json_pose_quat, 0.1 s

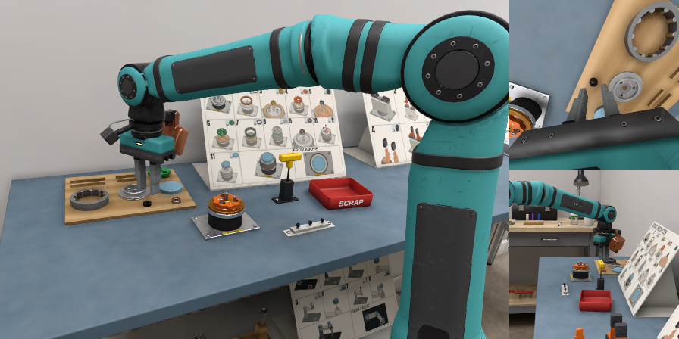R 623 271 902, 0 0 -100, 85 53 0, 26. Camera -116 491 1258, 77 -52 -37, -53 -84 8
{"arm": {"position": [0.623, 0.271, 0.902], "rotation": [0.001, -0.486, -0.874, 0.000], "gripper": 0.026}}

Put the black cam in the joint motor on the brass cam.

{"arm": {"position": [0.623, 0.272, 0.896], "rotation": [0.002, -0.486, -0.874, 0.000]}}
